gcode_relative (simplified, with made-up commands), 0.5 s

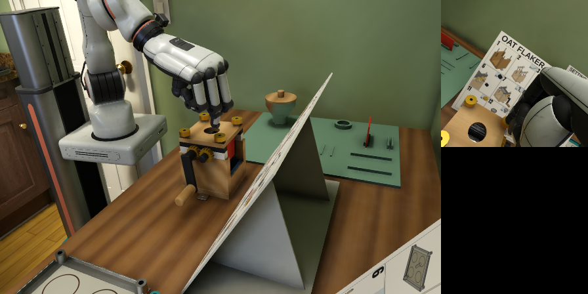R 559 -358 191, 16 3 -99, 98 -15 15, 0, tips 30 62 114, 25 67 177, 8 62 106, -14 57 94, -32 55 85. Base. Camera 763 -973 463, -26 85 -46, 96 27 -6

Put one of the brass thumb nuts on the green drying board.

G91 G1 X12.9 Y-4.2 Z5.2 A-1.5 B8.2 C-0.2 S0.0
